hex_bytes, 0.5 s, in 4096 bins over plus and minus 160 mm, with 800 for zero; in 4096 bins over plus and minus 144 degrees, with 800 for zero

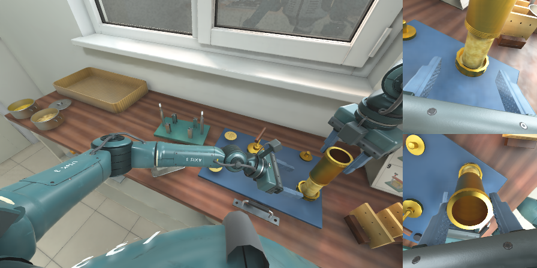R 329 330 251, -1 100 0, 33 0 -94, 55. L 275 458 262, 90 42 -10, -11 0 -99, 78. Base. Camera 513, 0 70 71, 100 0 0

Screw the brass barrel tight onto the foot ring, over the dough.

80980DA8B8008008009587DC831A568008008004A7800800800
